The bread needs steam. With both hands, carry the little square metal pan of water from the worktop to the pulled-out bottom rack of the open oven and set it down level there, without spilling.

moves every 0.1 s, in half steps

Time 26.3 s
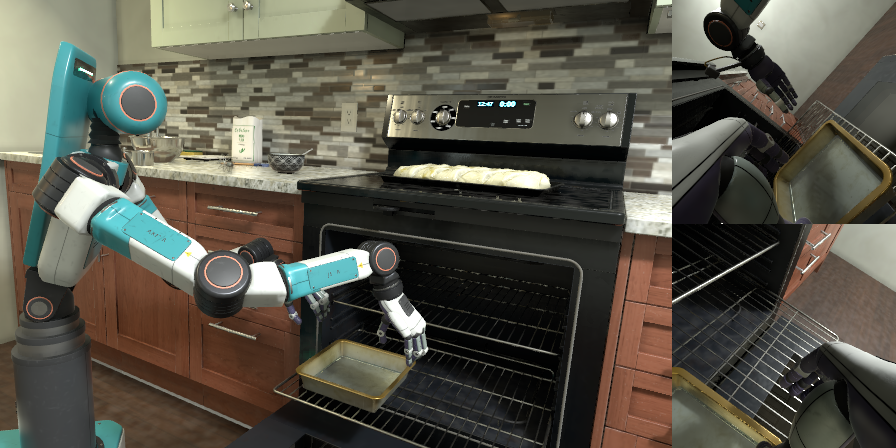C510 R539611497482593532586531458060t515510622i521585623m504585623r488586620l473586605e451566458 L488611535539592493422537551060t515490622i521415623m504415623r487414619l473414605e388601597

hold
hold
hold
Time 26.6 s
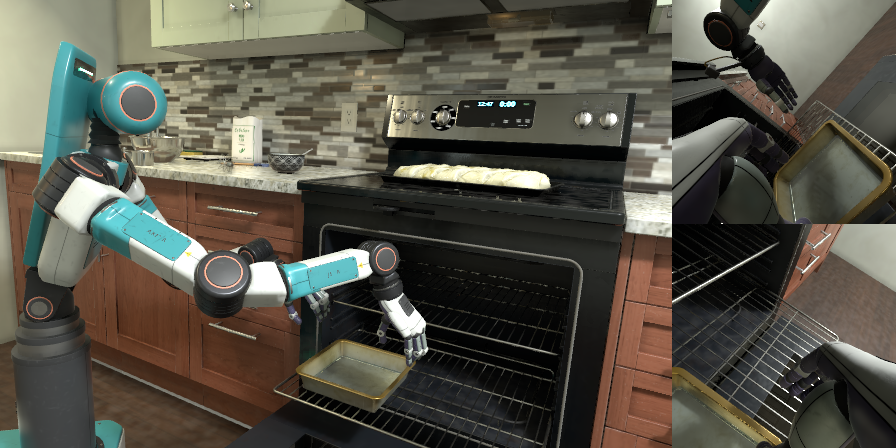C510 R539611497482593532586531458060t515510622i521585623m504585623r488586620l473586605e451566458 L488611535539592493422537551060t515490622i521415623m504415623r487414619l473414605e388601597

done
